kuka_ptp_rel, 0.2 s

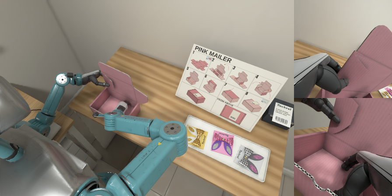R joints 86 18 -110 113 24 -69 118, 455 32 19, 3 31 -95, 100 3 4, 71, tips 14 4 124, 21 90 126, 5 91 125. L joints 21 14 2 107 67 -66 36, 528 124 137, 0 -95 -31, -100 -3 8, 2, tips 15 -42 121, 18 -58 124, 4 -60 124. Torso joints 262. Base. Camera 141 -369 873, 46 31 -83, 49 -87 -6

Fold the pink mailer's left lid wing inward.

R: PTP_REL {A1 0.00, A2 -0.13, A3 0.01, A4 -0.01, A5 0.03, A6 -0.13, A7 0.01}
R: GRIP(69.7)
R: SET_thumb({thumb_x 1.0, thumb_y -1.1, thumb_z 0.6})
L: PTP_REL {A1 1.00, A2 1.62, A3 0.76, A4 -1.98, A5 3.80, A6 -1.87, A7 -2.49}
L: GRIP(0.0)
L: SET_thumb({thumb_x -2.5, thumb_y 12.7, thumb_z 5.1})
L: SET_index({index_x -1.0, index_y -11.2, index_z 4.0})
L: SET_middle({middle_x -0.1, middle_y -6.5, middle_z 2.5})
SET_base({forward 0.0, left -0.2, turn_left -0.05})
